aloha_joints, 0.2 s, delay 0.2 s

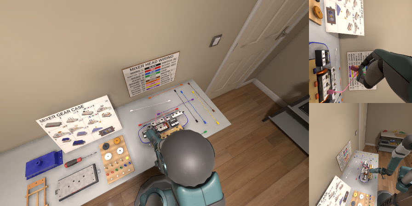R joints -100 48 136 -76 -46, -10 499 217, 32 70 -64, -69 64 34, 0, tips 15 43 108, 19 52 110, 7 45 63. Torso joints 813. Base. Head 82 58. Camera -51 241 931, 7 52 -85, 99 -14 0
[-1.737, 0.829, 2.371, -1.320, -0.807, 0.00, 0.015, 0.043, 0.108, 0.019, 0.052, 0.110, 0.007, 0.045, 0.063, 0.813, 0.000, 0.000, 0.000, 1.432, 1.014]

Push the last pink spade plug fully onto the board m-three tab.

[-1.664, 0.968, 2.356, -1.602, -1.037, 0.00, 0.020, 0.058, 0.098, 0.023, 0.036, 0.098, 0.007, 0.045, 0.062, 0.813, 0.000, 0.000, 0.000, 1.431, 1.014]
